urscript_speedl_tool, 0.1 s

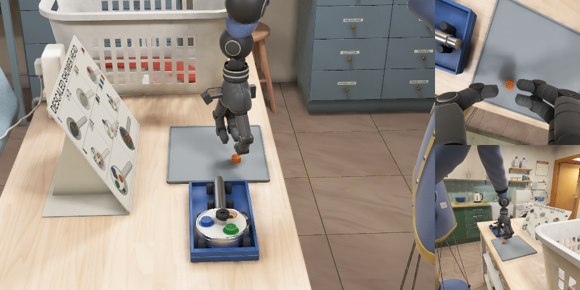R 41 825 1475, -1 100 0, -35 0 94, 30, tips 0 -28 159, 15 25 160, -15 25 160. Base. Camera 881, 0 49 87, 100 0 0

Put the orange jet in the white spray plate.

speedl(in_tool([-0.005, 0.004, 0.011, 0.00, 0.00, 0.00]), a=5)
rq_move(204)
set_thumb([0.000, 0.000, 0.000])
set_index([0.000, 0.000, 0.000])
set_middle([0.000, 0.000, 0.000])
set_base([0.000, 0.000, 0.00])
